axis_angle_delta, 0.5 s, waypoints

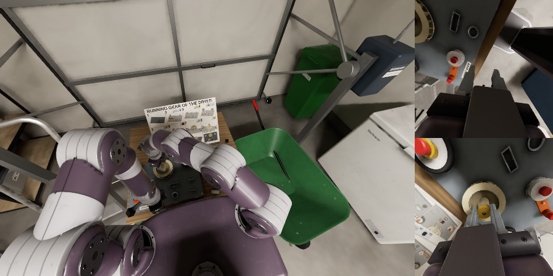R 451 137 83, 0 0 -100, -90 43 0, 29. L 226 149 136, 0 0 -100, -97 -25 0, 40. Base. Camera 12 -16 893, 56 -15 -82, -25 -97 0

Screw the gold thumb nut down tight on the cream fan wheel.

right position: 0.0 -0.1 0.0; rotation: -0.04 0.07 1.00 1.5; gripper: 4.4
left position: 0.0 0.0 0.0; rotation: 0.31 0.95 -0.03 0.1
base: 0.0 0.0 0.0
